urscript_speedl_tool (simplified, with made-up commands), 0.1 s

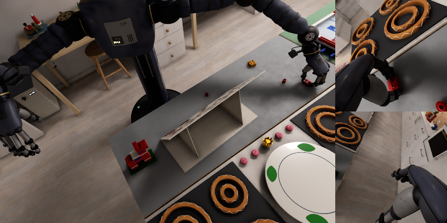R -504 461 264, 0 100 0, 29 0 -96, 96, tips 15 -12 123, 21 106 124, 4 106 125, -13 107 122, -28 104 102. L 541 778 605, 0 100 0, -55 0 83, 26, tips 14 -24 124, 23 -65 126, 7 -67 125, -10 -40 61, -21 -40 55. Base. Camera 796, -15 83 54, 98 17 0

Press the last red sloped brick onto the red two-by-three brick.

right: speedl(in_tool([0.000, 0.000, 0.000, 0.00, 0.00, 0.00]), a=5)
right: rq_move(0)
right: set_thumb([0.000, 0.000, 0.000])
right: set_index([0.000, 0.000, 0.000])
right: set_middle([0.000, 0.000, 0.000])
right: set_ring([0.000, 0.000, 0.000])
right: set_little([0.000, 0.000, 0.000])
left: speedl(in_tool([-0.001, -0.001, -0.007, 0.00, 0.00, 0.00]), a=5)
left: rq_move(225)
left: set_thumb([0.000, 0.000, 0.000])
left: set_index([0.000, 0.000, 0.000])
left: set_middle([0.000, 0.000, 0.000])
left: set_ring([0.000, -0.010, -0.009])
left: set_little([-0.006, 0.002, -0.015])
set_base([0.000, 0.000, 0.00])
